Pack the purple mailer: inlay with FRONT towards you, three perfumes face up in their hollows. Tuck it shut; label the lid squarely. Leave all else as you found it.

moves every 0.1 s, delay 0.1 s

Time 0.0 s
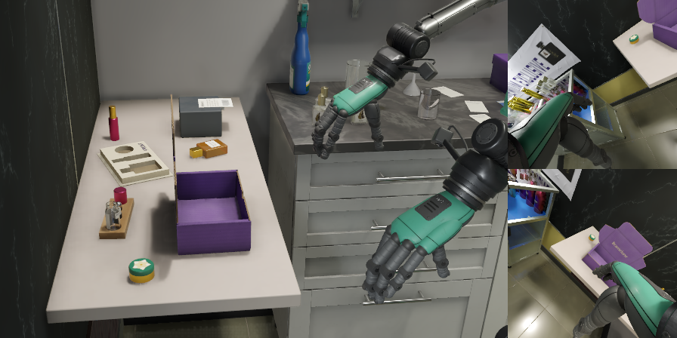C526 R551617524499600500406499467096t515488623i521606624m504606625r487607622l472604602e647545567 L559626432499600500594501533096t515512623i521394624m504394625r487393622l472396602e612587360

hold
L502497490
L504492475
L507490459
L510491447
L511495441e547498463
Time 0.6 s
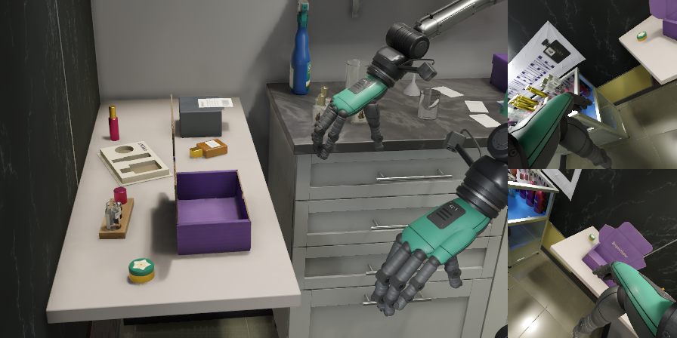C526 R551617524499600500406500467096t515488623i521606624m504606625r487607622l472604602e647545567 L561623419499600500594501533096t515512623i521394624m504394625r487393622l472396602e618586352

L511501441500500499500
L509504451
L506504466
L503502482
L501501494
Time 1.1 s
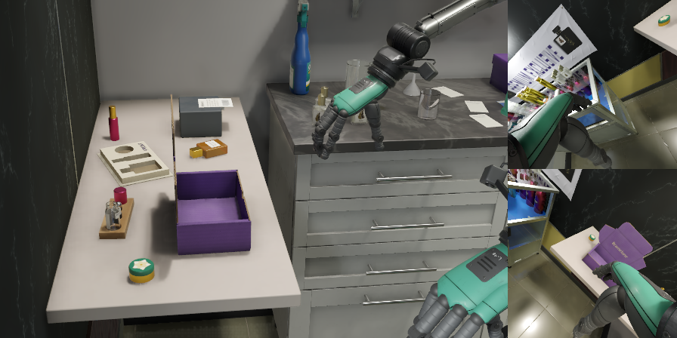C526 R551617524499600500406499467096t515488623i521606624m504606625r487607622l472604602e647545567 L565624394500600500594500533096t515512623i521394624m504394625r487393622l472396602e641587337

hold
hold
hold
B502498499
B506493497
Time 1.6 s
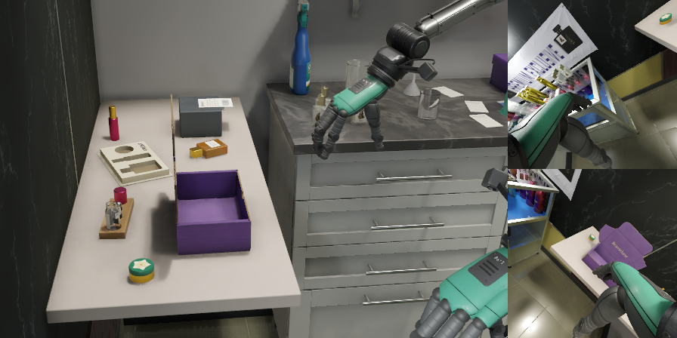C526 R551617524499600500406499467096t515488623i521606624m504606625r487607622l472604602e647545567 L565624394500600500594500533096t515512623i521394624m504394625r487393622l472396602e642588336

B512486495
B518479492
B524472489
B529466487
B533461485
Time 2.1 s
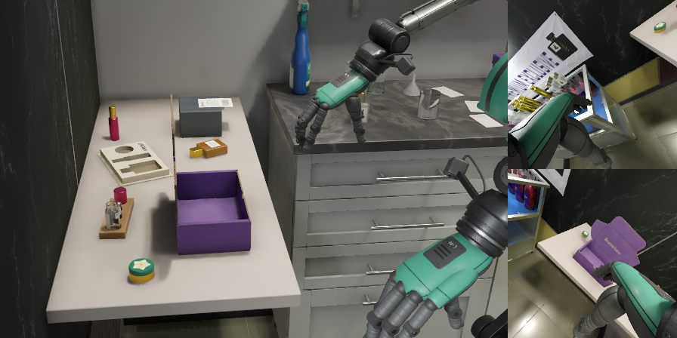C526 R542617534499600501405499470096t515488623i521606624m504606625r487607622l472604602e640545573 L552624403500600500595500530096t515512623i521394624m504394625r487393622l472396602e630588342

R499500501 B536456483
B539453481
B541450481
B543448480
B544447480
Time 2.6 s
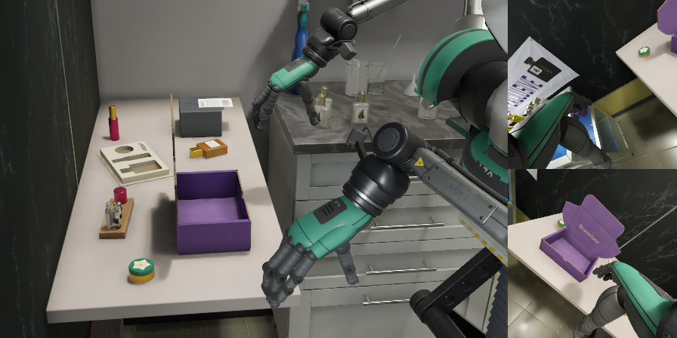C526 R519617559499600501403499476096t515488623i521606624m504606625r487607622l472604602e621545591 L521624428500600500597500524096t515512623i521394624m504394625r487393622l472396602e596588361

B544448479
B542449480
B540452481
B537455483
B534459484
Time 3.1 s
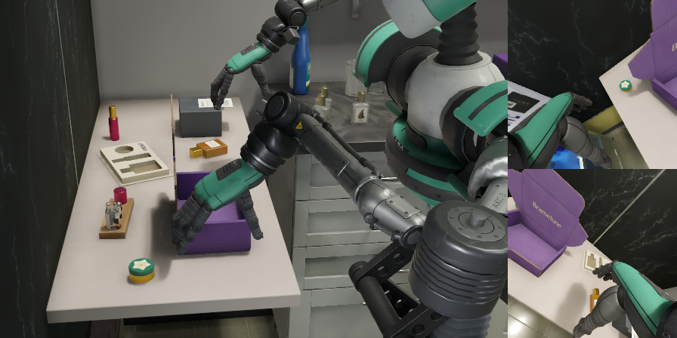C526 R497617588500600500401500483096t515488623i521606624m504606625r487607622l472604602e601545613 L489624457500600499599500517096t515512623i521394624m504394625r487393622l472396602e559588385

B530464486
B526470488
B520477491
B514484494
B508491496
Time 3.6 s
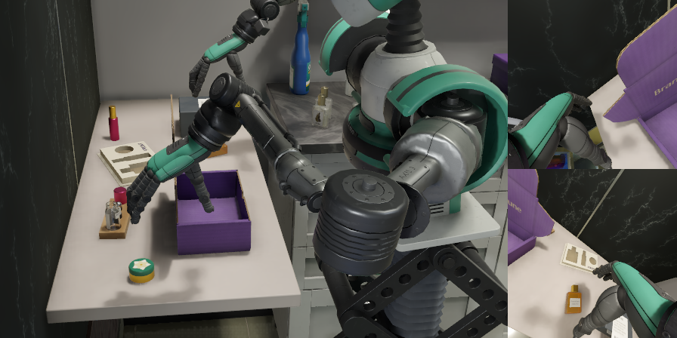C526 R484618607500600500401500488096t515488623i521606624m504606625r487607622l472604602e588545628 L470624477500600499599500512096t515512623i521394624m504394625r487393622l472396602e535588403

hold
hold
hold
hold
hold
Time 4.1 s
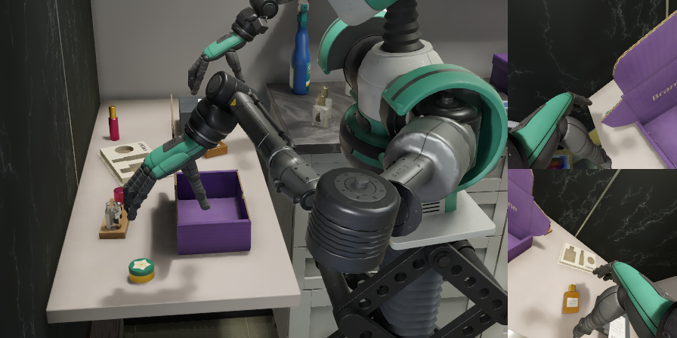C526 R484617608499600501401499488096t515488623i521606624m504606625r487607622l472604602e587545630 L470624478500600500599500512096t515512623i521394624m504394625r487393622l472396602e532587405

hold
hold
Ri501500500m501500500r500484501l500495502
Ri502500500r500456492l502471507
Ri502500500m502500500r502438465l506442491
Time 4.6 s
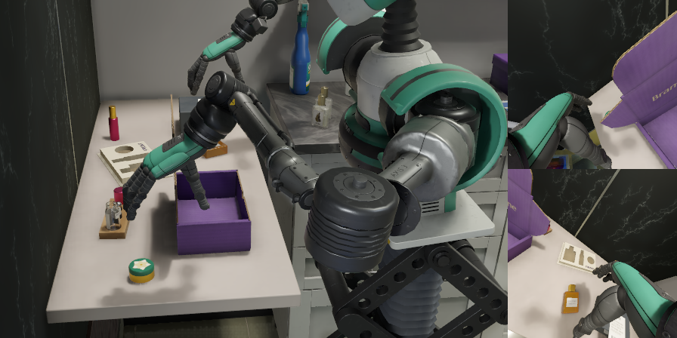C526 R484617608499600501401499488096t515488623i522605624m504606625r487597623l472600604e587545630 L469624478500600500599500512096t515512623i521394624m504394625r487393622l472396602e532588405

Rr503453448l507442463
Rr502479458l505468455
Rl501493470
Rl500501487
Rr500500498
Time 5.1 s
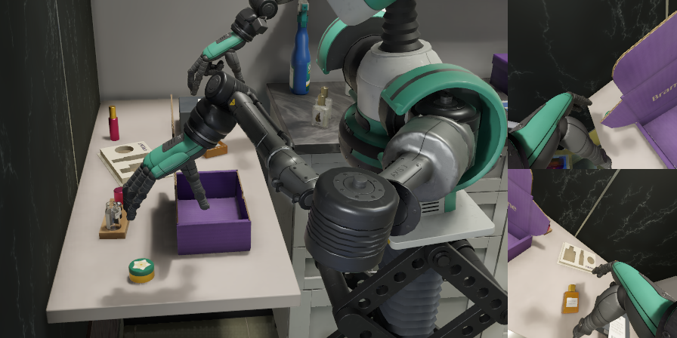C526 R484617608499600501401499488096t515488623i523606624m506606625r490539570l478539564e587545630 L469624478500600500599500512096t515512623i521394624m504394625r487393622l472396602e532588405

R499500501r500500498l500501497
R498500503500499500500r500500498l500500499
R495500506500497500500r500500498
R492501510499495500500e495517513
R489503513499494499500r500501499e492524518
